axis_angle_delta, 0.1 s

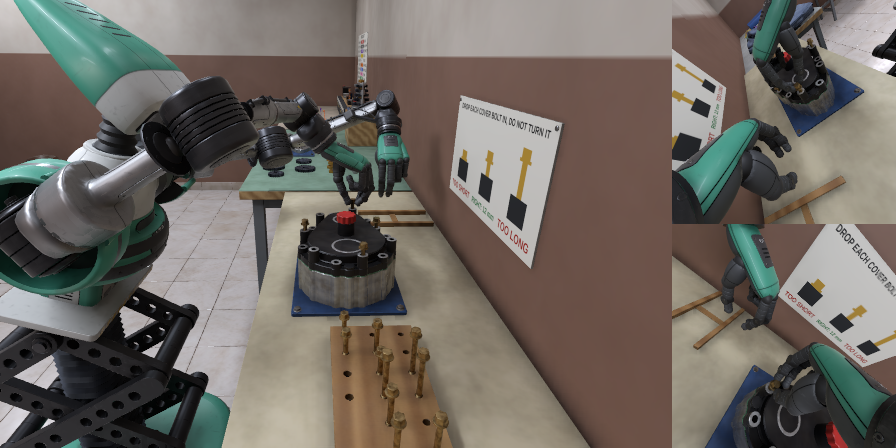R 558 95 137, 6 0 -100, 100 -1 6, 7, tips 15 36 124, 24 58 126, 7 57 126, -10 41 66, -21 39 59. L 646 225 119, -1 2 -100, 0 100 2, 30, tips 15 -24 124, 24 -69 125, 6 -69 125, -10 -40 66, -21 -39 60. Base. Camera 485 -762 429, 4 92 -38, 100 -4 1

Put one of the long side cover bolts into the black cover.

right position: 0.0 0.0 -0.7; rotation: -0.32 0.93 0.18 0.4; gripper: 0.5; thumb: 0.1 0.2 0.0; index: 0.0 -0.2 0.0; middle: 0.0 0.0 0.0; ring: 0.0 0.0 0.0; little: 0.0 0.0 0.0
left position: 0.0 0.0 -0.1; gripper: 3.0; thumb: 0.0 0.0 0.0; index: 0.0 0.0 0.0; middle: 0.0 0.0 0.0; ring: 0.0 0.0 0.0; little: 0.1 0.0 0.0
base: 0.0 0.0 0.0
